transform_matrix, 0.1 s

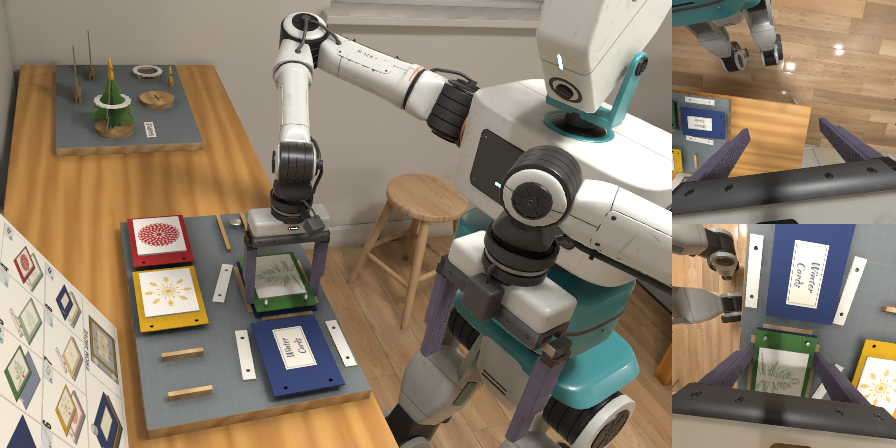R 364 -264 44, 0 0 -100, 96 -27 0, 107. L 400 183 260, 0 0 -100, 0 100 0, 128. Base. Camera 872 478 792, -53 -65 -55, -82 56 12
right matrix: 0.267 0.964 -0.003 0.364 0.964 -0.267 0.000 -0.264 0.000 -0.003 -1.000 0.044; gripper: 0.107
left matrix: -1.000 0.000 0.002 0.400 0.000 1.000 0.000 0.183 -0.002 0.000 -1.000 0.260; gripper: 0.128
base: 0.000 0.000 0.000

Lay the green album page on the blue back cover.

right matrix: 0.267 0.964 -0.003 0.364 0.964 -0.267 0.000 -0.264 0.000 -0.003 -1.000 0.038; gripper: 0.120
